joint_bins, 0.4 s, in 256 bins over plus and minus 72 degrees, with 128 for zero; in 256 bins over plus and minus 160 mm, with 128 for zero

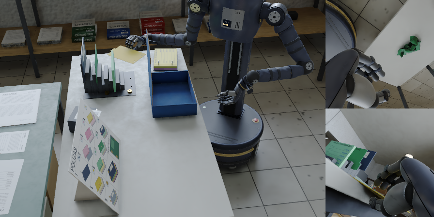R joints -18 11 86 72 128 -83 -101, 191 -627 804, 93 -14 -35, 34 -5 94, 22, tips 15 28 125, 21 65 125, 4 66 125, -12 66 122, -27 68 109. L joints 8 42 -47 118 49 -52 157, 389 42 737, 33 -92 -21, 7 -20 98, 24, tips 15 -28 124, 21 -66 125, 4 -66 125, -12 -67 122, -28 -69 109. Torso joints 643. Base. Camera 2092 494 2046, -71 -34 -62, -42 91 -2

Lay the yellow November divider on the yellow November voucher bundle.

129 128 127 128 127 129 128 58 128 128 128 128 128 128 128 128 128 128 128 128 128 128 128 128 128 128 128 128 128 128 64 128 128 128 128 128 128 128 128 128 128 128 128 128 128 128 128 128 128 128
